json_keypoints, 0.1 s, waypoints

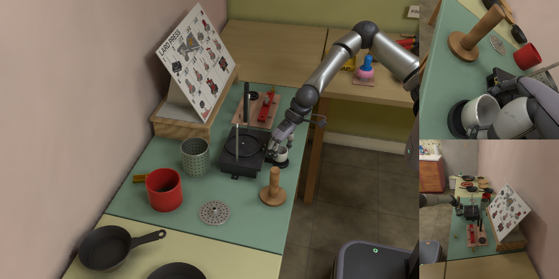R 491 -6 49, 1 0 -100, 65 76 1, 42, tips 13 13 104, 20 67 105, 5 68 105, -9 36 48. Base. Camera 388 984 943, 25 -72 -65, -95 -30 -5
{"arm": {"points": [489.7, -6.2, 168.8, 470.6, -29.2, 48.6, 510.5, 17.8, 49.1], "thumb": [13.2, 13.1, 104.4], "index": [20.0, 66.6, 105.3], "middle": [5.3, 68.0, 105.1], "ring": [-8.9, 36.1, 47.6]}, "base": [0.0, 0.0, 0.000]}

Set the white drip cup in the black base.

{"arm": {"points": [484.9, -6.1, 149.7, 472.2, -23.2, 29.2, 503.0, 13.1, 30.2], "thumb": [13.9, 34.2, 99.9], "index": [18.8, 57.1, 103.7], "middle": [5.2, 56.2, 102.2], "ring": [-8.8, 35.8, 48.3]}, "base": [0.1, 0.2, 0.001]}
